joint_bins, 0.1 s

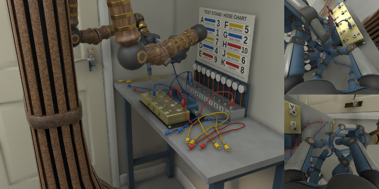R joints 7 6 -30 93 58 -88 -33, 490 156 1073, -21 80 -56, 59 56 58, 38, tips 0 -27 179, 29 0 179, 0 30 179, -30 0 179. L joints -9 -11 25 111 50 -98 7, 483 184 1041, 17 -68 -71, -97 -25 0, 0, tips 0 9 162, 123 0 175, 0 -10 163, -128 0 172. Torso joints 678. Camera -202 -1204 1485, 35 86 -38, 92 -39 -3

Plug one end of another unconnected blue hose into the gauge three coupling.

127 128 128 127 128 129 128 37 128 130 128 127 128 128 128 127 128 129 128 128 128 128 128 128 128 128 128 0 128 128 128 128 128 128 128 128 128 128 128 128 128
